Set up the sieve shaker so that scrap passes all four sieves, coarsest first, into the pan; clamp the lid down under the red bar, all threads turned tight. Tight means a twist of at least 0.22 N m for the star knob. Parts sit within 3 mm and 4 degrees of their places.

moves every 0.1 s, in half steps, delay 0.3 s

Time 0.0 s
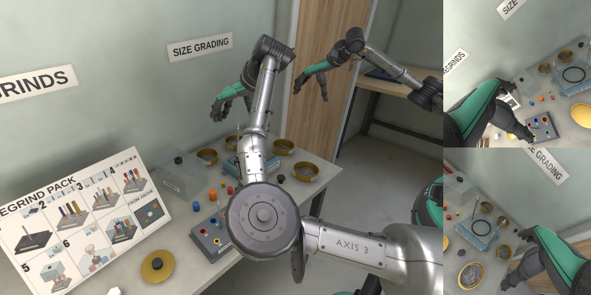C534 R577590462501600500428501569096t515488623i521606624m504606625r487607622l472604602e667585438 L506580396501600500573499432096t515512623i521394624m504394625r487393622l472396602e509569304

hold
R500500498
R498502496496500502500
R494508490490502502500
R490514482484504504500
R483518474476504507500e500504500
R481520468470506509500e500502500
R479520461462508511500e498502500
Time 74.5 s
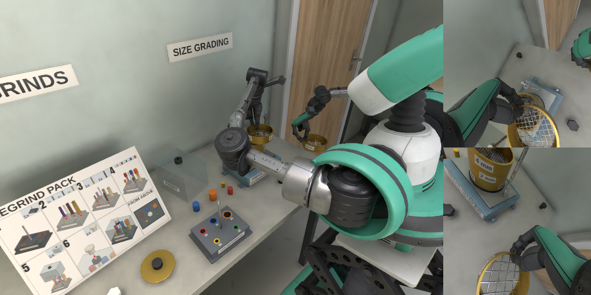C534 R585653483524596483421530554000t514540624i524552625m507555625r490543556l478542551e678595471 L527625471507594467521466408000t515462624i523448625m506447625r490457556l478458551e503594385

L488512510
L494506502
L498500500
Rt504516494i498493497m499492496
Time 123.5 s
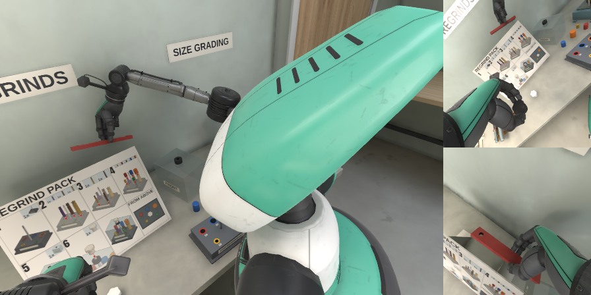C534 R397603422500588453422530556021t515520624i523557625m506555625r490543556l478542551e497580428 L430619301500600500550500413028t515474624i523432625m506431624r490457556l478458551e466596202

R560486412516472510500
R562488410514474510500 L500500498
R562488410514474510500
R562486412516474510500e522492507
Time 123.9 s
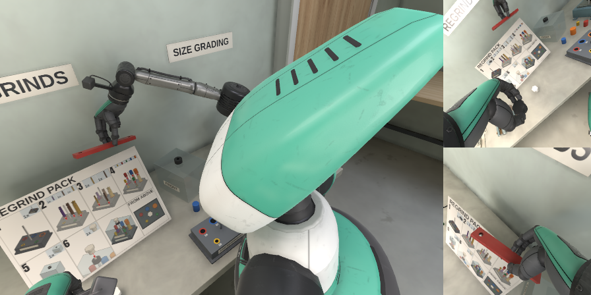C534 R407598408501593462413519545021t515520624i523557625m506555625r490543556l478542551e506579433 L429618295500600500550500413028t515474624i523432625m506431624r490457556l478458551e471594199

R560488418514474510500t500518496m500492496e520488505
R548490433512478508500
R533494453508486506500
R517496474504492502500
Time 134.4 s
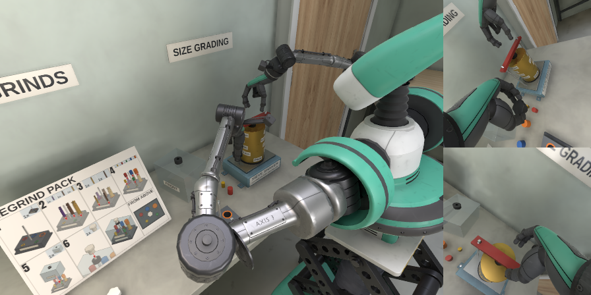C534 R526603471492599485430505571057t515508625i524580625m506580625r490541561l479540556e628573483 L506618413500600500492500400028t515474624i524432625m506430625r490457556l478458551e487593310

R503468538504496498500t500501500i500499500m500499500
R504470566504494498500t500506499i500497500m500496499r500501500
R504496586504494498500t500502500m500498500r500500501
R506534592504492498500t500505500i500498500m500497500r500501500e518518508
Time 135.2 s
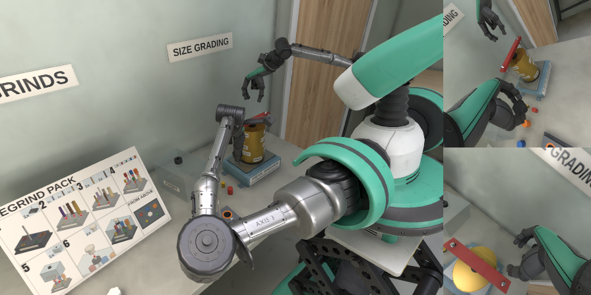C534 R527601488495599488426504567046t515517624i524578625m506577625r490540566l479539559e630575483 L506618413500600500492500400028t515474624i524432625m506430625r490457556l478458551e487593310

R504588576506494498500
R504588574506494500500e502534504
R506588576506494500500e498532502
R506586576506494500500
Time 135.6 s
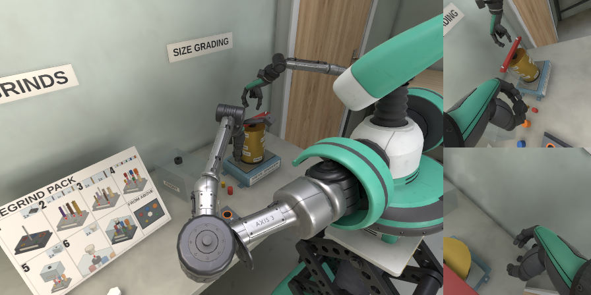C534 R528619504497600492423503563045t515517624i524577625m506577625r490540566l479539559e633583485 L506618414500600500492500400028t515474624i524432625m506430625r490457556l478458551e487593310

R504588576506494500500
R504588574506492498500
R502586574506492498500
R502574564506494500500
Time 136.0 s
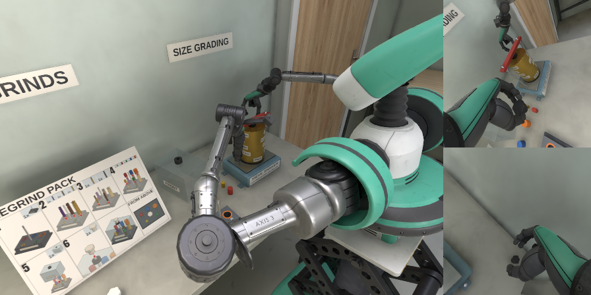C534 R530638520498600495420502560046t515516624i524577625m506578625r490540566l478539559e632591486 L506618414500600500492500400028t515474624i524432625m506430625r490457556l478458551e487593310

R501556548
R501534530
R500514514502498500500
R500504504
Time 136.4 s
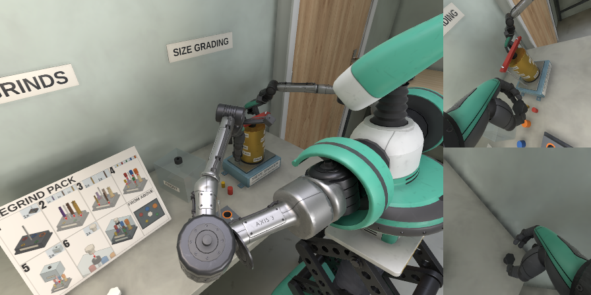C534 R531656535500600499417501555046t515516624i524577625m506578625r490540566l478539559e626599484 L506618414500600500492500400028t515474624i524432625m506430625r490457556l478458551e487593310

hold
hold
hold
hold
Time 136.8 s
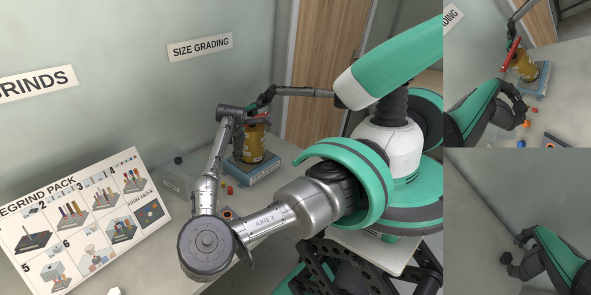C534 R531660539500600500416500554046t515516624i524577625m506578625r490540566l478539559e623602483 L506618414500600500492500400028t515474624i524432625m506430625r490457556l478458551e487593310

hold
R500498502
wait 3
R502518500
R504536502
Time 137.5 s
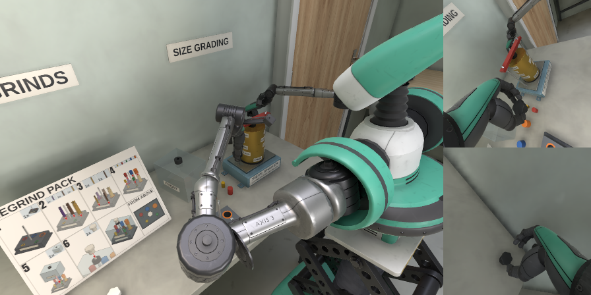C534 R531660540500600500416500555046t515516624i524577625m506578625r490540566l478539559e622602483 L506618414500600500492500400028t515474624i524432625m506430625r490457556l478458551e487593310

R504544504e496512496
R504538502t500504500i500497500m500498500
R502532502t500509500i500492500m500492500
R500530498t500511500i500488500m500488500
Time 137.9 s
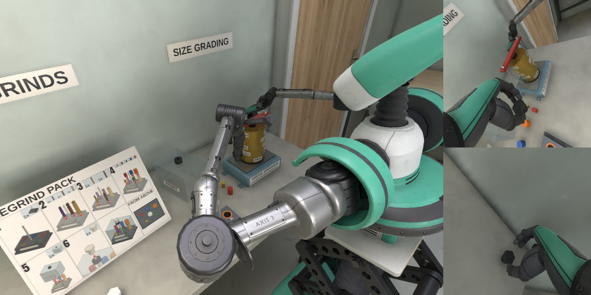C534 R531665540500600500416500555046t515516624i524577625m506578625r490540566l478539559e622604483 L506618413500600500492500400028t515474624i524432625m506430625r490457556l478458551e487593310

R498518500t500503500i500499500m500499500
Rt500508498i500497499m500498499r500500498l501500499
Rt501514496i499495498m500497498r500500497l501500497
Rt501516496i499492498m500493498
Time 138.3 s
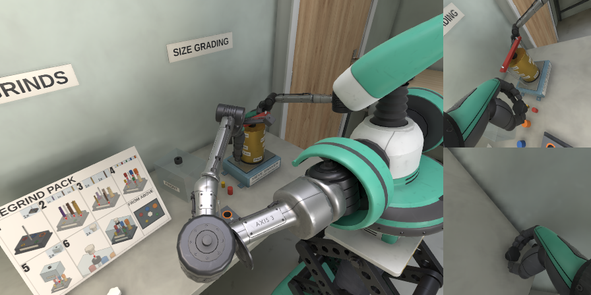C534 R531671540500600500416500554030t515524625i524570626m506569625r490540566l478539559e621606482 L506618413500600500492500400028t515474624i524432625m506430625r490457556l478458551e487593310

Ri499491498r500500497
Rt502514497i499490498m499494498r500500497l500500498
Rt502511498i499492499m499495499l501500498
Rt502509498i499493499m500497499r500500497l501501498
R502496500r500500497l500501498
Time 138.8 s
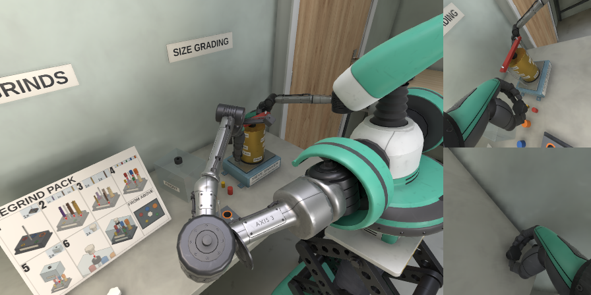C534 R531672540500600500416500554028t515527624i524571625m507569624r490540563l479539557e620607482 L506618414500600500492500400028t515474624i524432625m506430625r490457556l478458551e487593310

R502480500l500500498
R500460500t501510498r500501497l500500498
R500444498
R500440498
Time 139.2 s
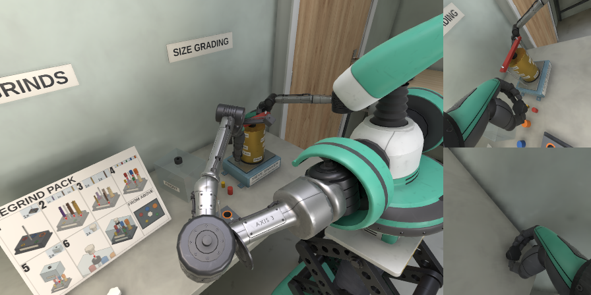C534 R531672540500600500416500554029t515526624i524571625m506569624r490540560l479540554e621607482 L506618413500600500492500400028t515474624i524432625m506430625r490457556l478458551e487593310

R500448500r499501499l500501499
R500460500
R500478500
Rr500502499l500501499
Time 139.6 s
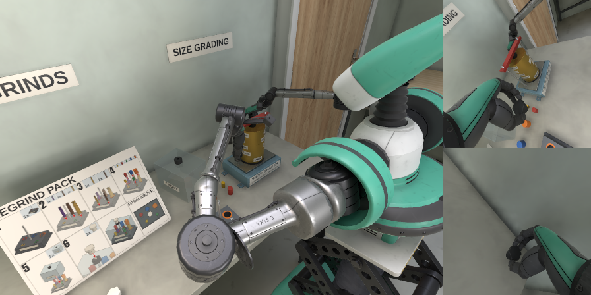C534 R531662540500600500416500555029t515526624i524571625m506569624r491541557l479540552e623603484 L506618413500600500492500400028t515474624i524432625m506430625r490457556l478458551e487593310

hold
hold
R503474480500498500500 L501476522500496500500
R505446460500496500500e536470509 L499452548500494500500
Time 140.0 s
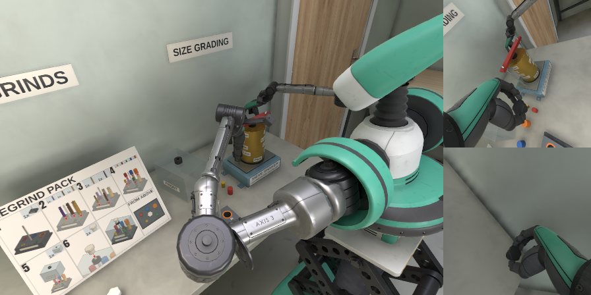C534 R531657540500600500416500555029t515526624i524571625m506569624r490543556l478542551e623601484 L506618414500600500492500400028t515474624i524432625m506430625r490457556l478458551e487593310

R509422446500492500500m500496499e544458509 L502432570500492500500
R510414436498490500500t501512497i499492498 L500424580500490500500
R510404430498490500500t501514496i499491498m500495498 L500418584500488500500
R510406428498490498500t501515496 L502422586500488500500
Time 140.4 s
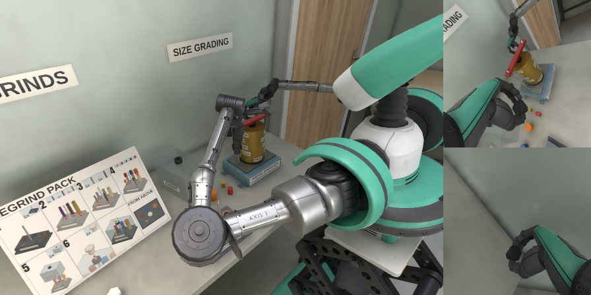C534 R532650535500600500415500553029t515526624i524571625m506569624r490543556l478542551e627598485 L506612420500600500495500400028t515474624i524432625m506430625r490457556l478458551e484595318

R508406430498490498500t501516496i499490498m499493498 L500436592502488502500
R508406430498490500500e518460500 L500458598502488502500
R510406430498490500500 L498496590502488500500e512484576
R510406428498490498500 L500528572502490500500
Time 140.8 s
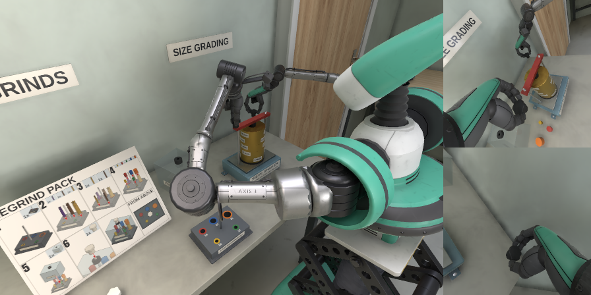C534 R534631521500600500412500547028t515526624i524570625m507569624r490543556l478542551e635590486 L506596438501600500503500400028t515474624i524432625m506430625r490457556l478458551e480593344

R508404428498490498500 L497544542502494502500
R508404426498490498500 L498546516
R508410424498490500500 L498530502
R510422422498488500500 L500514500
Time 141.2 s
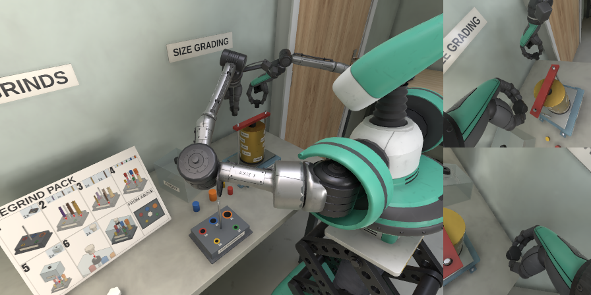C534 R535612507500600499409500541028t514526624i524570625m506568624r490543556l478542551e639583485 L506597455500600500511500401028t515474624i524432625m506430625r490457556l478458551e482590361

R510464424498488498500e506482498
R508508434498490498500e510494500
R505536458 L500500500
R503540480498498500500t503513497i498491498m500495499
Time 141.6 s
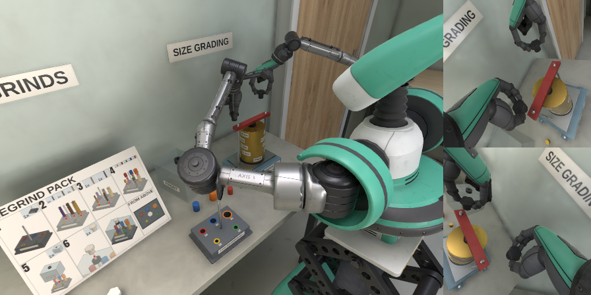C534 R537595491500600499406501533028t514526624i524570625m506568624r490543556l478542551e639576484 L506602456500600500511500401028t515474624i524432625m506430625r490457556l478458551e482593361

R500528494t503510498i499492498m500496499
R500514500
Rt501511498
Ri499493499
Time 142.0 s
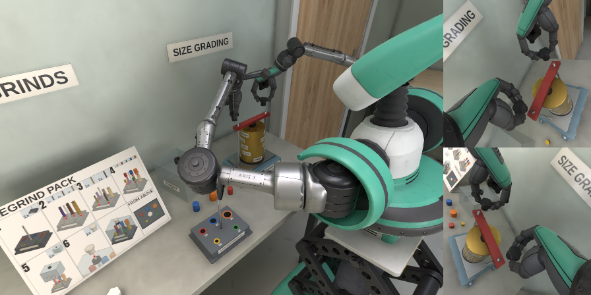C534 R538602483501600498405501530028t515526624i524570625m506568625r490543556l478542551e641577484 L506603456500600500511500401028t515474624i524432625m506430625r490457556l478458551e482593361

hold
hold
R506504488 L510502490
R511508478500500498500 L520504484
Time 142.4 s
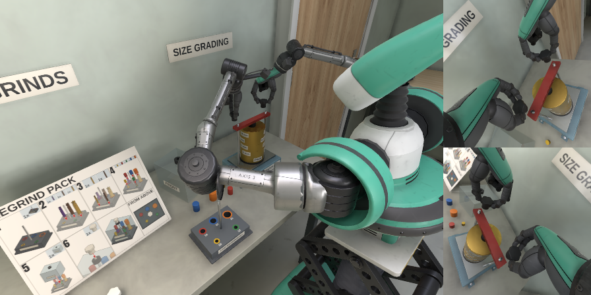C534 R538602483501600497405502530029t515525624i524570625m506568625r490543556l478542551e642578484 L506602456500600500511500401028t515474624i524432625m506430625r490457556l478458551e482593361

R513508478 L520506484
R510508484 L514506488
R504510492 L506508494
R500508500 L500508500
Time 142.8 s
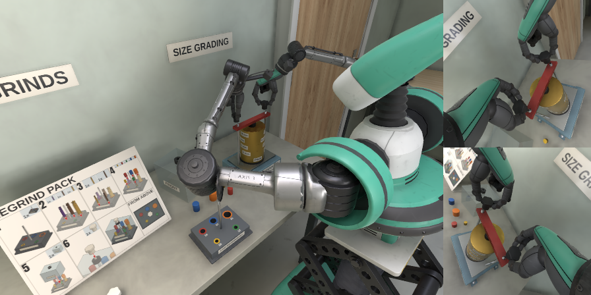C534 R539604481502600497405502530029t515525624i524570626m506568625r490543556l478542551e643578484 L508603454500600500511500401028t515474624i524432625m506430625r490457556l478458551e481593360

R498506502 L498506502
R500506502 L498506502
R500506502 L498506502
R500506502 L498506502
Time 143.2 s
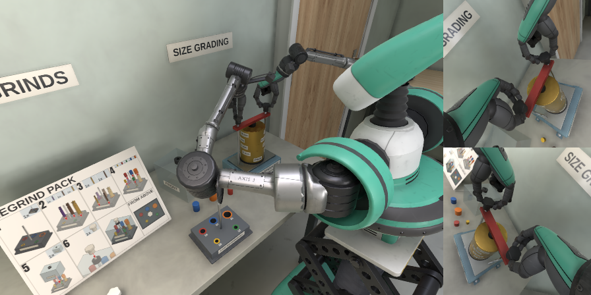C534 R540605479502600497405502530029t515525624i524570626m506568625r490543556l478542551e644579484 L509605453500600500511500401028t515474624i524432625m506430625r490457556l478458551e481594359

R500508500 L500506500
R500508500 L500506498t501484495i498508498m501506497
Rt500514496i499492498 L500504500
Rt500516496m501497499 L500502500
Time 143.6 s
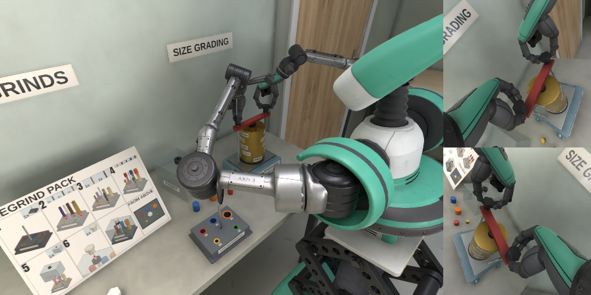C534 R540607479502600497405503530028t515525625i524570626m506567624r490543556l478542551e644579485 L509606453500600500511500401028t515474624i524432625m506431625r490457556l478458551e481595359

Rt500517496i498490498m501496499
hold
Rm500496499
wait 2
R500504500504500500500t501519494i499490497m500495498 Lt501483495i499511497m500508498
R500502498506504502500t501520494 L500502500500504500500
R500502498504522502500i499489497 L500500498500522500500
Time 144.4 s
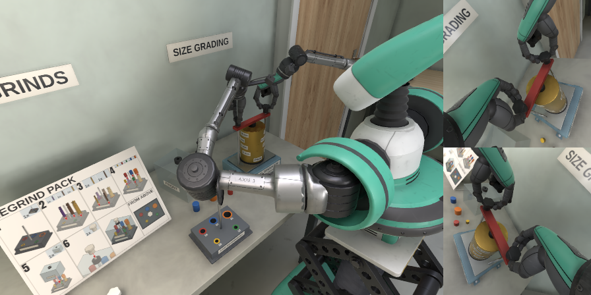C534 R540607479501600497405502530028t515525624i523569626m507567624r490543556l478542551e644580485 L509607453500600500511500401028t515473624i523431625m507430624r490457556l478458551e481595358

R500502500502546502500e490478496 L500500498498544500500
R500502500500572500500 L500502498498572500500
R498502500500590500500 L500502500498592500500
R498502502500600500500 L500502500500600500500
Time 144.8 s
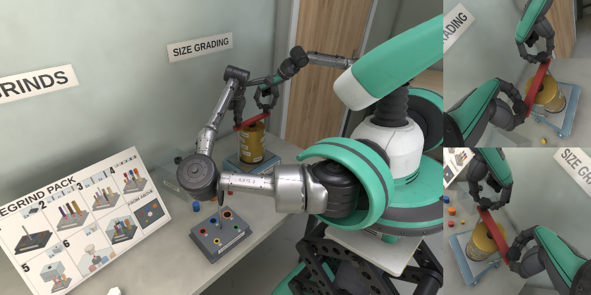C534 R540607479500600500408500540028t514526624i524569625m507568624r490543556l478542551e644579484 L509607453500600500501500400028t515473624i523431625m507430625r490457556l478458551e481595358

R498502502502604500500t504519494m499494498e424460484 L500502500500602500500
R498502502502604498500 L500502500500602498500
R498502502500600498500t505515496i498493498m500496499e419442464 L502502502498600500500t502487497i499507499m500506499
R498502504500584500500t502506500i499498500m501499500e437434458 L502500502498584500500t501495499i500502500m500502500
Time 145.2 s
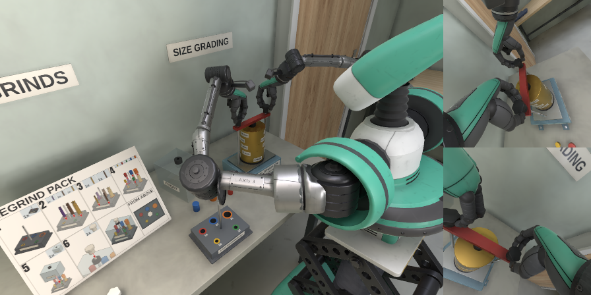C534 R540607479500600499449501586028t512525624i524568625m507568624r490543556l478542551e636573483 L509607453499600500442500419028t514473624i523431625m507430625r490457556l478458551e482598362

R500502504502558500500t501500500i500501500m501501500e459438459 L504500500498558500500t500499500i500499500m500499500
R500502504502492500500t501500500i501502500m500502500e512464484 L502502500500490500500t499500500i500498500m500498500
R500502502500426498500t501500500i501503500m500503500e564494512 L502502502500426502500t500500499i500497500m500497500
R502500502500390500500t502500500i500504500m500503500 L502500500500390500500t500501500i500496500m500497500
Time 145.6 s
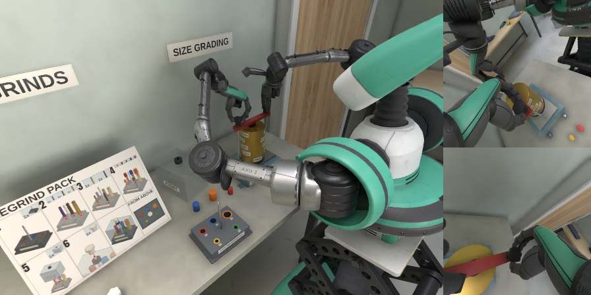C534 R540607479500600499511501599029t511523624i524568625m507567624r490543556l478542551e621562477 L509607453500600500405500469029t515475624i523432625m507431625r490457556l478458551e487597375

R504498500500382500500t501496499i500506500m500506500r500499501l500499501 L502498500500384500500t500503500i500495500m500495500
R504498500500382500500t502496500m500505501r500499502 L502498500500382498500t500503500i500497500m500497500e480486432
R500498500500382500500i500503500r500498506l501498505 L502500500500384498500t501504500i500498500r500500503l500501503
R500498500500384502500t502499500r500499504l500499504 L500500500502386500500i500499500r500501504
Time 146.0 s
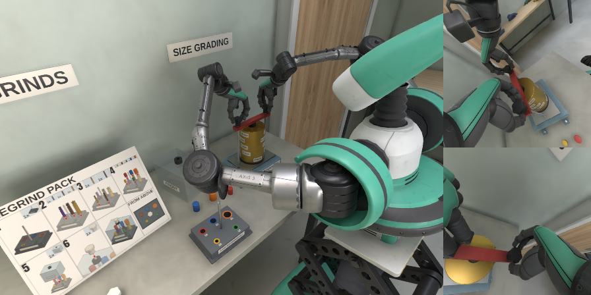C534 R540607479500600500462501593035t512521624i524572625m507571624r490543556l478542551e630560477 L509607453500600500432500427034t514477624i523428625m507427625r490457556l478458551e484599367

R500500500500386502500r500498507l501499506 L500500500502388500500r500502507l501502506
R500498502500388502500t501501500m500501500r500499505 L500498500502388500500l500501504
R500498502498386502500l501499504e484542512 L500498502500388498500t500501500r500500503l500500503
R500498502498386502500r500500502l500500502 L502500502500386498500r500500502l500500502e522448565
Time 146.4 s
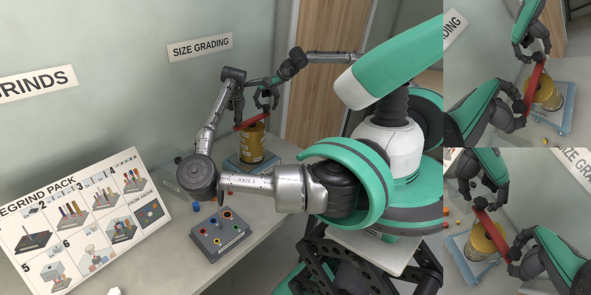C534 R540607479501600500407501536043t514517624i524575625m507575625r490541561l478540555e645570482 L509607453499600500506500400041t515481624i523425625m507424625r490458559l478459553e481595358

R498500500498384502500l500500501 L502502502498384500500i501499500r500500502e532414565
R498496500498384502500 L500496500498384500500e544390561
R500500498498386500500 L500498498498386500500r500500502l501500501
R500500498500420500500 L500496498500418502500r500501501
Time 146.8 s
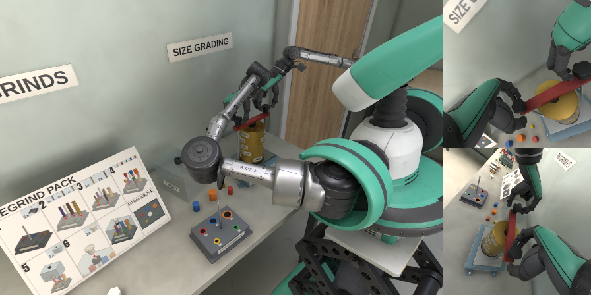C534 R540607480501600501409501458043t515518624i524575625m507576625r490540566l479539559e642579485 L509607453501600500576500435042t515482624i523425625m507424625r490459564l478460557e483589367

R498500500500464500500 L500498500500464502500e522460515
Ll500501501
hold
R502500498
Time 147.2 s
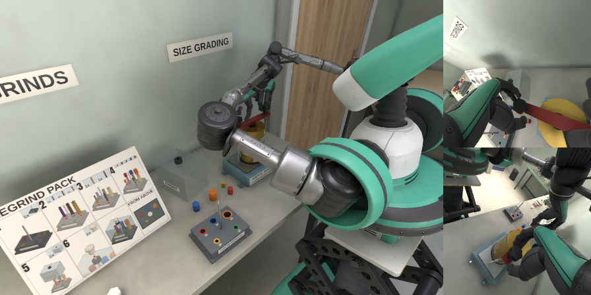C534 R540607479500600500454500411043t515518624i524575625m507576625r490540566l479539559e625582484 L509607453500600500600500495043t515482624i524424625m507424625r490460566l479460559e492572378

R500500500500500500500
L500500502
hold
hold
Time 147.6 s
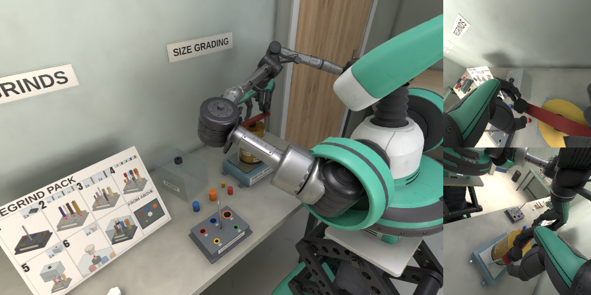C534 R540607479500600500455500411043t515518624i524575625m507576625r490540566l479539559e624582484 L509607453500600500600500496043t515482624i524424625m507424625r490460566l479461559e493569378

R498500498t500501500i499499500m500499500 L502500504t500499500i500501500m500501500
R496500498502504500500t500505500i499496500m500493500 L502500508500504500500t500496500i500505500m500504500e506488502
R496500500500524500500 L500500506500524500500e499474480
R500498500500550500500i500496500m500495500 L500498500500550500500i500505500m500504500e485474452
R502498500500582500500t500504500i500496500m500496500 L500498496500580500500t500497500i500505500m500499500
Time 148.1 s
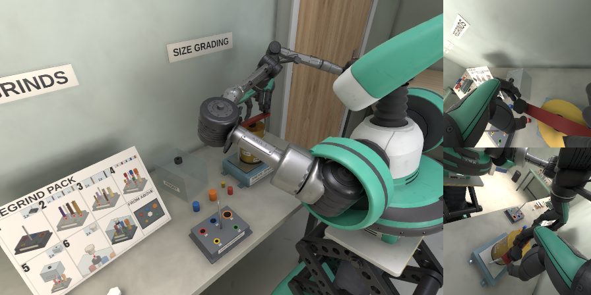C534 R540607479500600500455500411042t515518624i524575625m507576625r490540566l479539559e624582484 L509607453500600500600500496042t515482624i524424625m507425625r490460566l479461559e493569379

R504498498502602500500i500501500m499500500e588484504 L502498496500602500500
R504500500500612502500t500504500m500501500 L500500496500612500500t500497500i500503500e456538413
R502500500500616502500t501503500i500498500m500498500 L498500496500614500500t500497500i499500500
R500494500500614502500t501510498i500494499m500493498r500500498l500500498 L500496496500614500500
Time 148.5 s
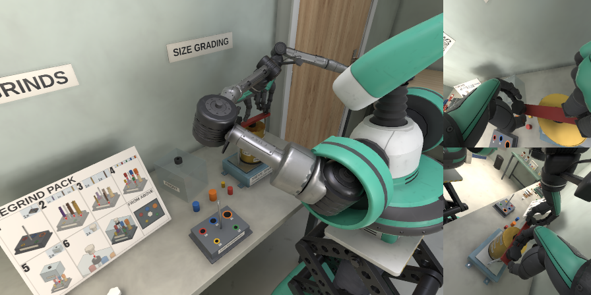C534 R539607479501600500429501430033t515523624i524571625m507570625r490540566l479539559e632581485 L509607454500600500593500464034t515478624i524430625m507428625r490460566l479461559e490566371

R502504496500610500500t502517495i499490498m499490497r500500497 L500504494500612498500t500495499i499503499m500503499
R500502500500612500500t502518495i499490498m499490497l501500497 L498500498500612498500t501489497i499508498m499507498r500500497l501500498e487538472
R500502500502614500500t503518495i499489498m500489497r500500497 L496500500500612498500t501483495i499511497m499509497
R500500500502616500500m500490497r500500497l501501498e438450484 L498498500500614498500m500507498r500500497l501499497
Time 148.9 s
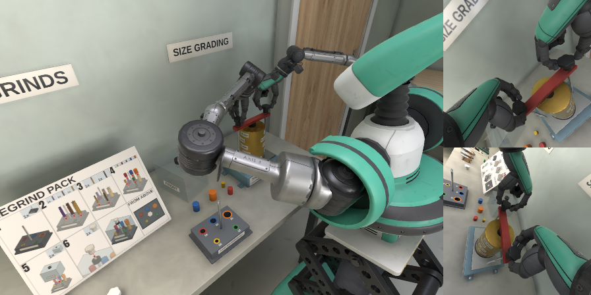C534 R540607479501600500400501503030t514525624i524571625m507569625r490540566l479539559e646574483 L510607453499600499538499408032t515476624i524431625m507426625r490460566l479461559e483574355

R498500502502616500500t504519495l501500498 L498498502500616498500t500483496i499510498m500507499r500500497l501500497
R498502502500616500500i498491498r500500497l500500498e407452472 L498498502500616498500r500500497
R498502502500614498500t503516496i499493499m500493498l500500498 L500498504500614498500t499486496i499507498m500505499l500500498
R498502504502598498500t502506499i500498500m500498500r500501500l500501500e411472468 L500500504500598498500t499494498i500503499m500501499r500500501l500499500
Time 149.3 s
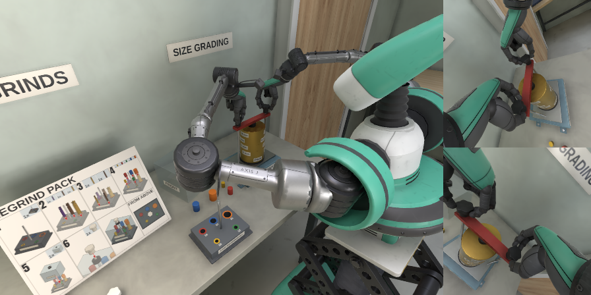C534 R540607479500600499432500573028t513526624i524570625m506567625r490540562l479540556e640565481 L509607453499600499461499408027t517473623i524433625m506429624r490460563l479461557e481582353

R498502504502570498500t501500500i501501500m500501500r500500502l500500501e435470466 L502500504500572498500t500500499i500499500m500499500l500500501
R498502504500504498500t502500500i500502500m500502500r500500502 L502498504498504498500t499501500i500498500m500498500e502496502
R500502502500434498500t502500500i500503500m500503500l500500501 L502500504498434498500t499501500i500498500m500497500r500500501l500500501e481494444
R502500502500394498500t502500500i500504500m500503500 L502500502498392500500t498501500i500497500m500496500
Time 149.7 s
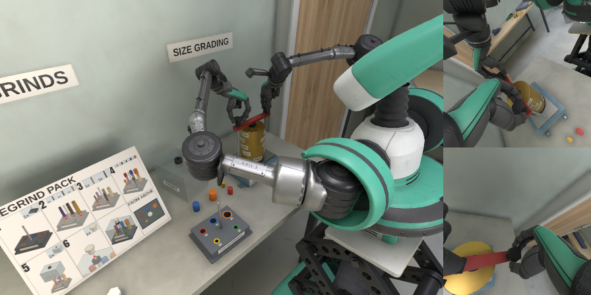C534 R540607479499600500502500600028t512524624i524568625m506567625r491540559l479540554e623558475 L509607453499600501408500461028t517475624i524433625m506430624r491460561l479461555e484585368

R504500500500382498500t501497500i500506500m500506500 L504498500500384500500t499502500i500496500
R504500502500382500500t501496500m500506500r500500502l500500502 L504498500502384500500t500502500m500499500
R502500502500382500500e581554524 L502498500502384498500i500498500m500501500e495466448
R500500500500384500500t501499500 L502500500502384498500t500502500i500498500m501500500r500500501l500500501
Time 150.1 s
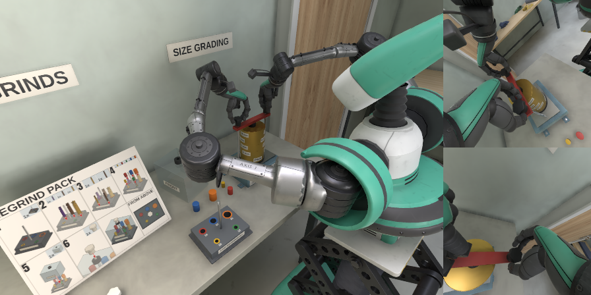C534 R540607479500600500474500597035t514521625i524571625m506570625r491540561l479540555e629557476 L509607453499600500423499436034t517477624i524430625m506427624r491460563l479461556e482584362

R500498500500384500500r499500502l500500502 L500500500502386498500t499502500i500498500m500499500r500500502l500500502
R500498502500386502500 L500500502500388500500t499503500i500498500
R498500504500388502500t500502500i499499500m500499500r500500503l500499502e486540512 L500500504500388500500t499500501i500501501m500500501r499499503l500501502e521452551
R498500504500386500500t500506500i499495500m500495500r500500502 L502500504500386500500t499496501i500504501m500504501
